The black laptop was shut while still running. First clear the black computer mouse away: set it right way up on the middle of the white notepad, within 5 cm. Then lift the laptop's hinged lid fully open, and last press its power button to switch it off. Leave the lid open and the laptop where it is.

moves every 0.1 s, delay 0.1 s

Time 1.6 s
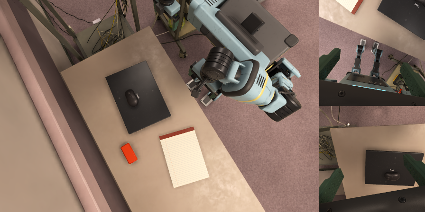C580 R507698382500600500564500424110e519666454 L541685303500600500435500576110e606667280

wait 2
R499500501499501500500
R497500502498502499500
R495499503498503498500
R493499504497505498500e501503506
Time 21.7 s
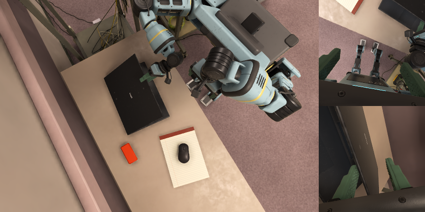C580 R477753327424555466450417477050e480710412 L541685303500600500435500576110e606667280

R468461487498500505500
R466465486498500505500
R464468485497500505500
R461472484497500505500e503491498
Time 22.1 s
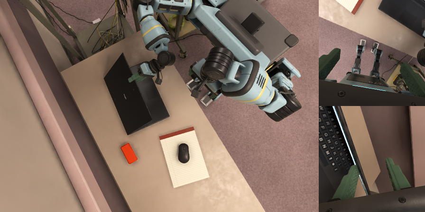C580 R462738320421549464455413480050e481706414 L541685303500600500435500576110e606667280

R459474483497500506500
R457479482498500506500
R456483481498500506500
R455487481498500505500
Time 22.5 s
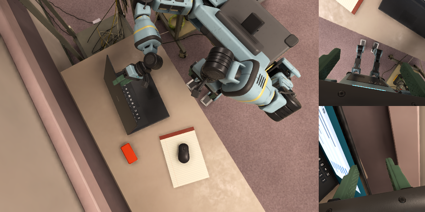C580 R446730313417542463462409482050e482705411 L541685303500600500435500576110e606667280

R455491481497500505500
R455496481497500506500e501504481
R455500480498500506500
R455504480498500505500
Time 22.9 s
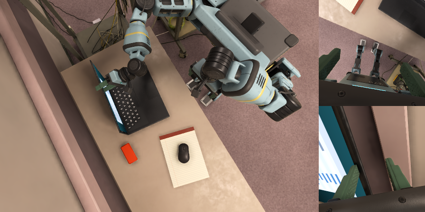C580 R427728304414535462468406486050e482707403 L541685303500600500435500576110e606667280

R455510481497500505500
R456514482497500506500
R458517483498500506500
R464518485498500505500
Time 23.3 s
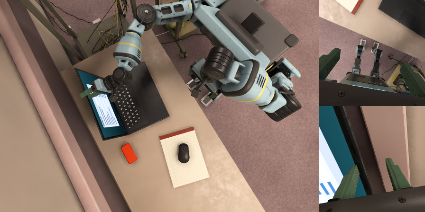C580 R408733296412527461475404489050e483715391 L541685303500600500435500576110e606667280

R471518488498500504500
R478516491
R483513493499500502500
R489509495499500502500
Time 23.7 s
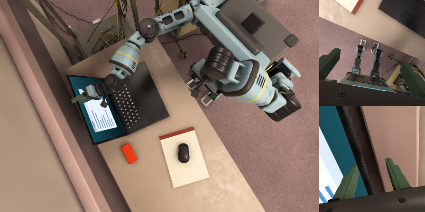C580 R397739291411522460480402491050e487722379 L541685303500600500435500576110e606667280

R493505497
R497502499
R499501500
hold
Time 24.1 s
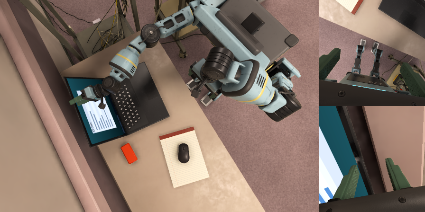C580 R396740290411521460480402491050e489724377 L541685303500600500435500576110e606667280

hold
R509504506
R519507514500500498460
R526511524501501495460
R531515529502501492460e485488545
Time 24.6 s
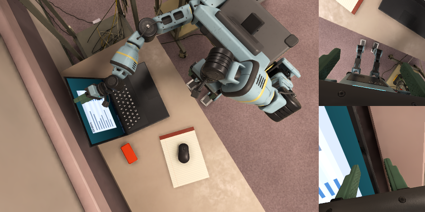C580 R403743296412525460477403491030e483722389 L541685303500600500435500576110e606667280

R530520534502501490470
R526524539502501489500
R520529543503501488500
R514532544503501488500
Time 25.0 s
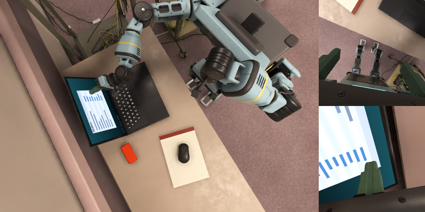C580 R414755315417541463461409488000e479720408 L541685303500600500435500576110e606667280

R509533545503501488500
R507534545502501488500
R505534545502501488500e501503536
R505534544502501488500
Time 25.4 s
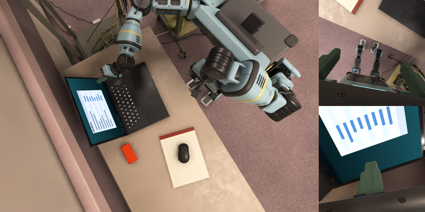C580 R417769334424556466446417485000e478723425 L541685303500600500435500576110e606667280

R505533544502501488500
R505534544503501488500
R504536541503501489500
R503541535502501489500
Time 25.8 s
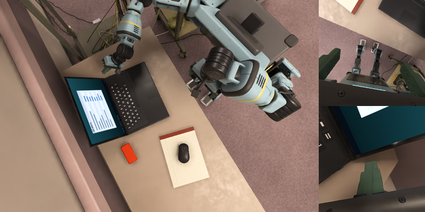C580 R419782350433568469434427484000e481726439 L541685303500600500435500576110e606667280

R500541525502501492500
R497537513501501496500e500509500
R496529504e498506493
R497520500e498507493
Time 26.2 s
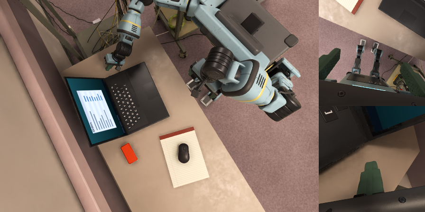C580 R418798357438573471428433483000e481730440 L541685303500600500435500576110e606667280

R499511499
hold
hold
R500500500
hold
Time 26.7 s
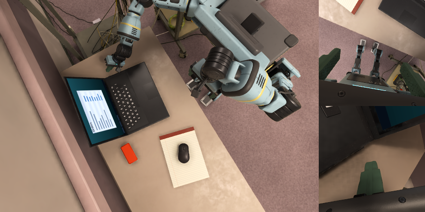C580 R418801357438573471428433483000e481731439 L541685303500600500435500576110e606667280

R501504495
R502510488
R503510486
R503505490
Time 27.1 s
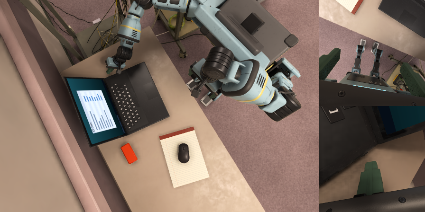C580 R418804352438573471428433484000e480733435 L541685302500600500435500576110e606667280

R503501494
R503500495
R502500496
hold
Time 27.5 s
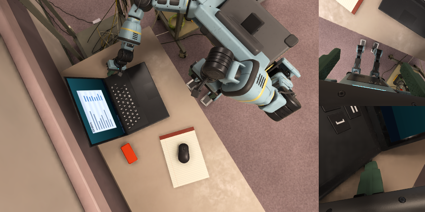C580 R419804351438573471428433484000e480733434 L541685303500600500435500576110e606667280

hold
R499498503
R498494507
R500484507
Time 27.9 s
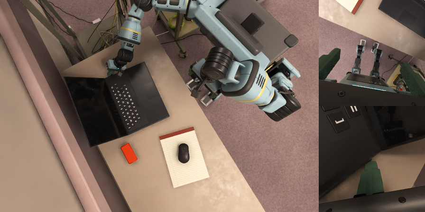C580 R419803352438573471428433483000e480733435 L541685302500600500435500576110e606667280

R504473504
R509462499500500499500e502482509
R515455495500500499540e503480510
R520453491500500500540e502482506
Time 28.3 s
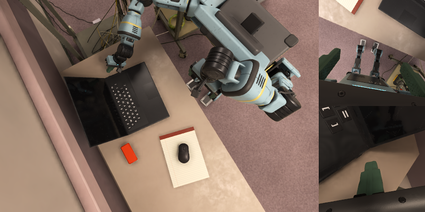C580 R424785352439573471428433483000e481726440 L541685303500600500435500576110e606667280

R522456489500500500540e501483501
R520464489500500499540
R515470490500500500540
R509485495501500500540
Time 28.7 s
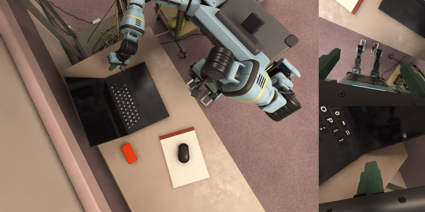C580 R431772349438573471428433483005e481720440 L541685303500600500435500576110e606667280

R503495498500500500540
R500500500500500500540
R499500500500500500540
R500500500500500500540
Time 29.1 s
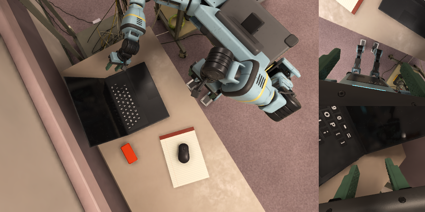C580 R432770348438573471428433483062e481720440 L541685303500600500435500576110e606667280

R500500500500500500540
R500501500500500500533
hold
hold
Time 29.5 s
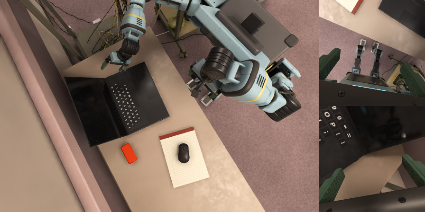C580 R432771348438573471428433483110e481720440 L541685303500600500435500576110e606667280

hold
hold
hold
hold
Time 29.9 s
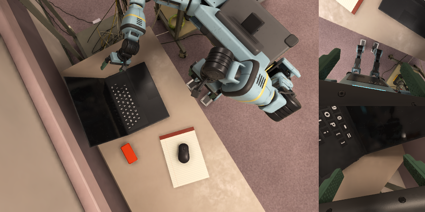C580 R432771348438573471428433483110e481720440 L541685303500600500435500576110e606667280

hold
hold
hold
hold
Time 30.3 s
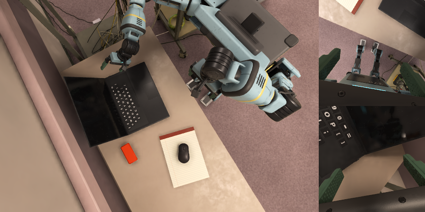C580 R432771348438573471428433483110e481720440 L541685303500600500435500576110e606667280

done
